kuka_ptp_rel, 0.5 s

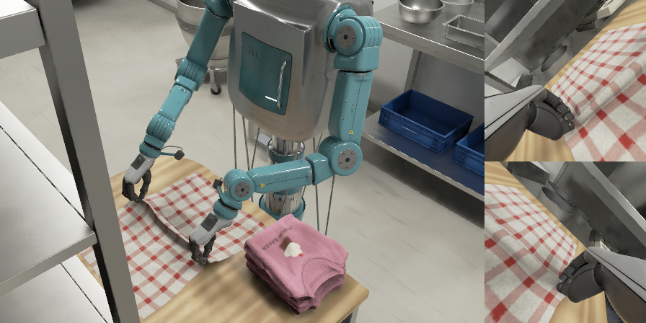R joints 23 13 -40 81 -2 -59 43, 505 -121 836, 3 0 -100, 100 0 3, 0, tips 15 43 122, 20 57 124, 4 57 124. L joints 18 16 -28 84 2 -56 31, 504 186 837, 3 0 -100, -100 0 -3, 0, tips 16 -43 123, 23 -56 125, 5 -53 124. Torso joints 430. Base. Camera 1019 901 1848, -53 -58 -62, -74 67 0

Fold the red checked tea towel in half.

R: PTP_REL {A1 0.70, A2 1.09, A3 1.04, A4 6.54, A5 1.88, A6 -6.35, A7 -1.59}
L: PTP_REL {A1 1.08, A2 1.45, A3 0.83, A4 6.12, A5 2.93, A6 -6.85, A7 -1.68}
